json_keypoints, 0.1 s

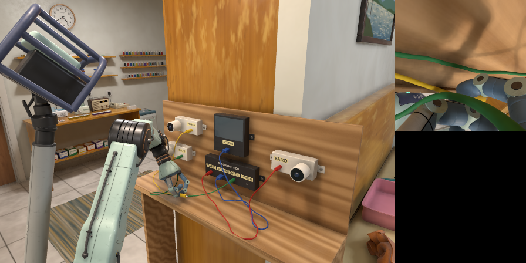R 433 181 866, -2 -57 -82, 10 -82 57, 14, tips 0 29 102, 8 0 130, -8 -1 130. Base. Camera -190 -503 1393, 71 66 -27, 68 -74 -3
{"arm": {"points": [436.1, 249.5, 964.9, 431.5, 194.6, 856.9, 435.0, 167.0, 876.1], "thumb": [0.0, 28.8, 102.3], "index": [8.2, -0.4, 129.7], "middle": [-7.8, -0.6, 129.6]}, "base": [0.0, 0.0, 0.000]}

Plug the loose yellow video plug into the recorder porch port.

{"arm": {"points": [434.7, 247.9, 999.8, 436.6, 194.5, 891.3, 442.5, 168.8, 908.5], "thumb": [0.0, 28.6, 101.9], "index": [-5.8, -1.3, 120.0], "middle": [6.3, -0.8, 119.5]}}
